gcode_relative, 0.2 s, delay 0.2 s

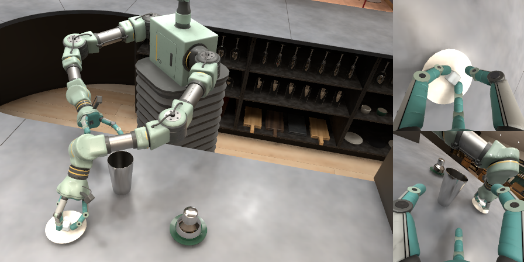R 524 248 127, 9 98 -18, 99 -10 -5, 135, tips 0 -76 147, 65 38 147, -65 38 147. L 734 452 34, 49 33 -81, 67 46 59, 33, tips 0 23 147, 21 -13 147, -22 -13 147. Camera 864 1154 942, -51 -60 -62, -80 59 10

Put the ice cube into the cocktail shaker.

T1 G91 G1 X0.0 Y0.0 Z0.0 A0.0 B0.0 C0.0 S135.1
T2 G91 G1 X0.0 Y0.0 Z0.0 A0.0 B0.0 C0.0 S4.7
T2 M100 (thumb) 0.0 -5.6 -1.6
T2 M100 (index) -7.4 3.4 -2.8
T2 M100 (middle) 7.4 3.4 -2.8
